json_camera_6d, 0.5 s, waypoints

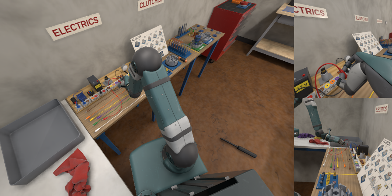R -216 -123 888, -77 9 63, 24 -88 42, 0, tips 18 36 106, 19 57 108, 7 45 63. Base. Camera 1629, 0 -59 -81
{"arm": {"position": [-0.216, -0.123, 0.888], "rotation": [-0.594, -0.475, -0.650, 0.242, -0.876, 0.418], "gripper": 0.000, "thumb": [0.018, 0.036, 0.106], "index": [0.019, 0.057, 0.108], "middle": [0.007, 0.045, 0.063]}, "base": [0.000, 0.000, 0.000]}

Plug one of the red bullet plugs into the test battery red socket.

{"arm": {"position": [-0.351, -0.096, 0.900], "rotation": [-0.179, -0.690, -0.701, 0.228, -0.722, 0.653], "gripper": 0.000, "thumb": [0.020, 0.055, 0.095], "index": [0.023, 0.038, 0.095], "middle": [0.007, 0.045, 0.063]}, "base": [0.000, 0.000, 0.000]}
